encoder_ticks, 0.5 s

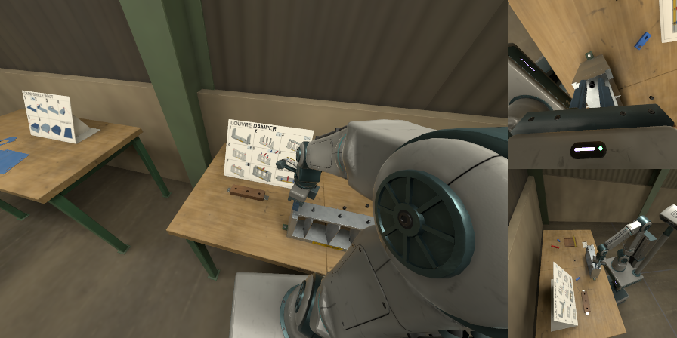R joints 25 -6 27 136 4 50 -61, 352 15 177, 0 0 -100, 86 -51 0, 20. Torso joints 464. Base. Camera 6 153 679, 72 3 -69, 4 -100 0
2337,1974,2350,3592,2093,2617,1358,20,464,0,0,2048

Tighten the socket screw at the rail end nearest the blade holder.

2305,1977,2319,3589,2087,2622,629,20,464,0,0,2048
